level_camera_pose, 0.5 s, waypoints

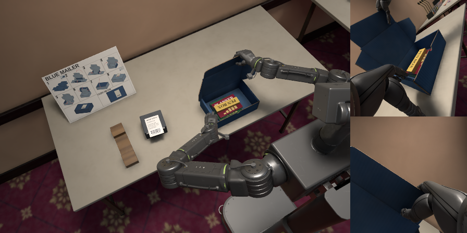R 211 1077 917, -43 82 39, -37 -55 75, 10, tips 13 28 104, 18 51 106, 3 49 105, -11 51 102, -23 52 92. L 89 1267 666, 3 98 21, -14 21 -97, 81, tips 13 11 103, 18 -89 104, 3 -91 105, -11 -90 102, -23 -88 86. Base. Camera 2112, -8 87 49, 100 9 0
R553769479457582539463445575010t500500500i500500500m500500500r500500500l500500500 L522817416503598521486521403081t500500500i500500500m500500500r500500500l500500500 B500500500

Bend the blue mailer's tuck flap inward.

R553771478444552565477415548010t499500500i500499499 L522819416502599517485517403074t500499500m501519502l499499499 B500499500
